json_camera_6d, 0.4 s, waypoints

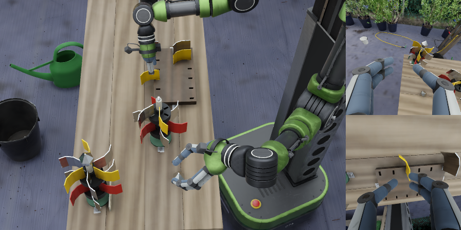R -80 -183 1848, 7 47 88, -9 -88 48, 23, tips 0 -20 146, 12 19 147, -12 19 146. L 15 146 1260, -82 37 43, -7 -82 57, 40, tips 0 29 145, 12 -28 147, -12 -28 147. Base. Camera 1543, -1 -57 -82
{"right": {"position": [-0.080, -0.183, 1.848], "rotation": [-0.994, 0.109, 0.022, -0.086, -0.876, 0.475], "gripper": 0.023, "thumb": [0.000, -0.020, 0.146], "index": [0.012, 0.019, 0.147], "middle": [-0.012, 0.019, 0.146]}, "left": {"position": [0.015, 0.146, 1.260], "rotation": [-0.565, -0.434, -0.702, -0.073, -0.821, 0.566], "gripper": 0.040, "thumb": [0.000, 0.029, 0.145], "index": [0.012, -0.028, 0.147], "middle": [-0.012, -0.028, 0.147]}, "base": [0.000, 0.000, 0.000]}

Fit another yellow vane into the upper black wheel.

{"right": {"position": [-0.075, -0.191, 1.878], "rotation": [-0.996, 0.079, 0.040, -0.051, -0.880, 0.472], "gripper": 0.023, "thumb": [0.000, -0.021, 0.145], "index": [0.012, 0.020, 0.146], "middle": [-0.012, 0.019, 0.146]}, "left": {"position": [0.016, 0.147, 1.260], "rotation": [-0.566, -0.431, -0.703, -0.070, -0.824, 0.562], "gripper": 0.040, "thumb": [0.000, 0.028, 0.145], "index": [0.012, -0.028, 0.147], "middle": [-0.012, -0.028, 0.147]}, "base": [0.000, 0.000, 0.000]}
